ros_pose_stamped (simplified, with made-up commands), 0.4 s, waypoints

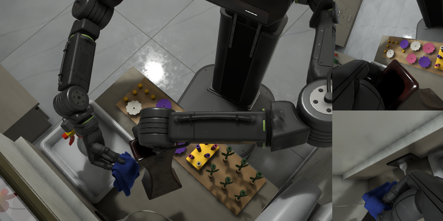R 597 -65 1027, -3 100 -9, 64 -5 -77, 8, tips 10 25 106, 17 45 106, 3 46 106, -11 39 103, -24 40 92. L 522 10 1093, 35 19 -92, 58 73 37, 56, tips 12 -7 104, 18 -75 105, 3 -75 105, -10 -75 102, -23 -78 90. Base. Camera 687 201 1912, -29 -25 -92, -52 85 -6
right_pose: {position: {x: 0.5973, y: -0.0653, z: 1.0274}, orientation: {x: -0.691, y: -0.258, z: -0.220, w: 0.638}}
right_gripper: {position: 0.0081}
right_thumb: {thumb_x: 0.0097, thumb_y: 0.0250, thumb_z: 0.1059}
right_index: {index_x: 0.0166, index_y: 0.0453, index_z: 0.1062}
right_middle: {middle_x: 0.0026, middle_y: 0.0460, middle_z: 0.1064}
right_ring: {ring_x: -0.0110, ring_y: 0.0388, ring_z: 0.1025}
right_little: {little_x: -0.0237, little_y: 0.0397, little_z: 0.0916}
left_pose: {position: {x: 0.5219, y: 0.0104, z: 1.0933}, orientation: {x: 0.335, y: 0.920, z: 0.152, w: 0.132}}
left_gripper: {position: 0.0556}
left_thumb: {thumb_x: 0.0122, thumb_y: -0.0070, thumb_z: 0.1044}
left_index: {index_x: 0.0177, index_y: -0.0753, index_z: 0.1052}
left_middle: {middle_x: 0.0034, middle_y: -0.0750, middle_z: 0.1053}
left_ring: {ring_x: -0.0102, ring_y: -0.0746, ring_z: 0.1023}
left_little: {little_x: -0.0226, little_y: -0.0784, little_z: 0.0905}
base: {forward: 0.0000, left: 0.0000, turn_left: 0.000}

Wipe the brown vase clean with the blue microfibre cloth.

right_pose: {position: {x: 0.5794, y: -0.0653, z: 1.0464}, orientation: {x: -0.682, y: -0.248, z: -0.227, w: 0.650}}
right_gripper: {position: 0.0000}
right_thumb: {thumb_x: 0.0144, thumb_y: 0.0484, thumb_z: 0.0979}
right_index: {index_x: 0.0166, index_y: 0.0332, index_z: 0.1018}
right_middle: {middle_x: 0.0038, middle_y: 0.0381, middle_z: 0.1030}
right_ring: {ring_x: -0.0105, ring_y: 0.0379, ring_z: 0.1018}
right_little: {little_x: -0.0235, little_y: 0.0405, little_z: 0.0916}
left_pose: {position: {x: 0.5284, y: 0.0050, z: 1.0987}, orientation: {x: 0.199, y: 0.973, z: 0.099, w: 0.065}}
left_gripper: {position: 0.0407}
left_thumb: {thumb_x: 0.0122, thumb_y: -0.0430, thumb_z: 0.0954}
left_index: {index_x: 0.0170, index_y: -0.0531, index_z: 0.1039}
left_middle: {middle_x: 0.0040, middle_y: -0.0633, middle_z: 0.1033}
left_ring: {ring_x: -0.0101, ring_y: -0.0692, ring_z: 0.1023}
left_little: {little_x: -0.0229, little_y: -0.0770, little_z: 0.0905}
base: {forward: -0.0002, left: -0.0002, turn_left: 0.000}
